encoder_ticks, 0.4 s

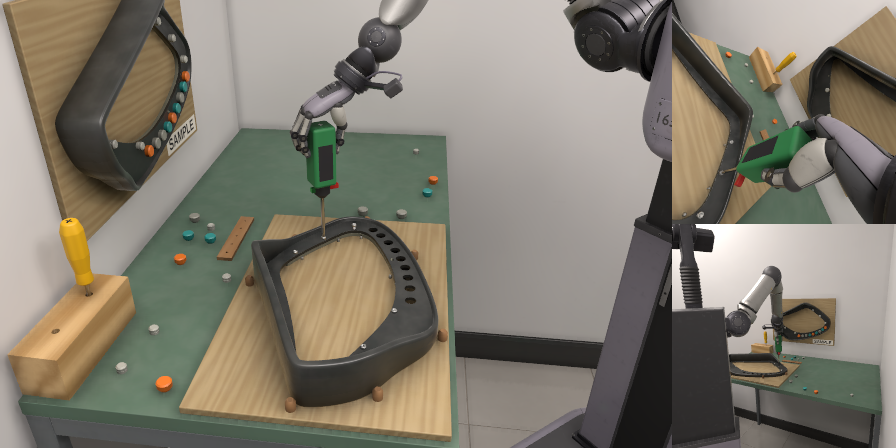R joints 161 35 -30 114 4 5 -37, 445 -413 203, 3 -4 -100, 96 -27 4, 37, tips 12 15 104, 18 63 105, 3 66 105, -11 61 102. Torso joints 805. Base. Camera 904 401 583, -45 -75 -49, -85 52 -1
3885,2446,1710,3345,2097,2099,1632,37,12,15,104,18,63,105,3,66,105,-11,61,102,805,0,0,2048

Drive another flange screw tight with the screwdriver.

3879,2452,1711,3343,2097,2101,1632,22,17,41,97,17,51,102,3,57,103,-9,57,102,805,0,0,2048
